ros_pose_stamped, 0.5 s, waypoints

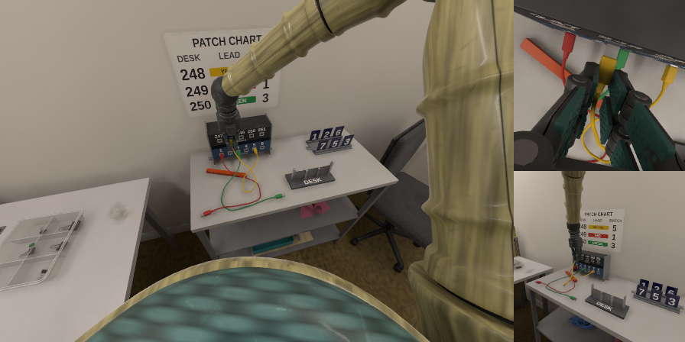R 697 167 155, 15 5 -99, 35 -94 1, 13. Camera 130 8 609, 68 6 -73, 10 -100 0
pose: {position: {x: 0.6968, y: 0.1672, z: 0.1547}, orientation: {x: -0.981, y: -0.177, z: -0.080, w: 0.010}}
gripper: {position: 0.0134}

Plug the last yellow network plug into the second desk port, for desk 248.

pose: {position: {x: 0.7041, y: 0.1697, z: 0.1554}, orientation: {x: -0.981, y: -0.177, z: -0.081, w: 0.010}}
gripper: {position: 0.0002}
